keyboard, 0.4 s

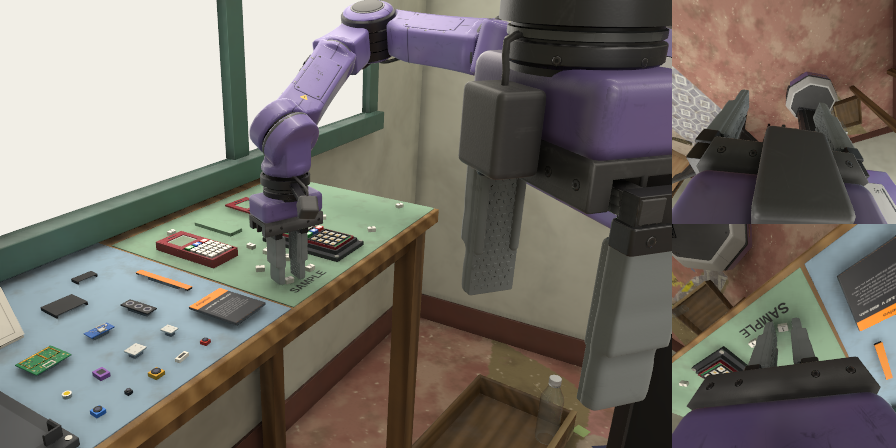R -69 413 836, 0 100 0, -83 0 -56, 23. L 103 157 270, 0 100 0, -29 0 96, 94. Base. Camera 432, 0 37 93, 100 -1 0

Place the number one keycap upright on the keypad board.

R> x13
